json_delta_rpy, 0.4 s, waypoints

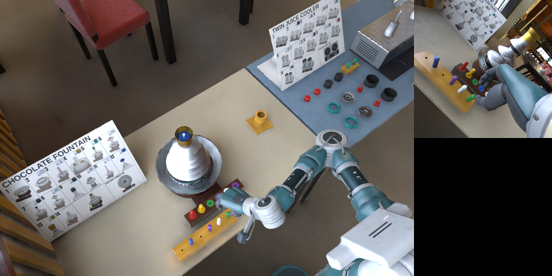R 428 62 141, 14 5 -99, 95 28 15, 27, tips 15 26 124, 24 68 125, 6 68 125, -10 40 66, -22 40 59. Base. Camera 161 302 1222, 43 -28 -86, -59 -81 -3

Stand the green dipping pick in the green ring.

{"arm": {"position": {"x": -3.0, "y": -2.9, "z": -43.0}, "rotation": {"roll": -0.6, "pitch": 0.2, "yaw": -1.8}, "thumb": {"thumb_x": 0.1, "thumb_y": -0.2, "thumb_z": 0.0}, "index": {"index_x": 0.0, "index_y": -0.4, "index_z": 0.0}, "middle": {"middle_x": -0.1, "middle_y": -0.2, "middle_z": -0.1}, "ring": {"ring_x": 0.0, "ring_y": -0.1, "ring_z": 0.0}, "little": {"little_x": 0.5, "little_y": 0.1, "little_z": -0.2}}, "base": {"forward": 0.2, "left": -0.1, "turn_left": 0.0}}
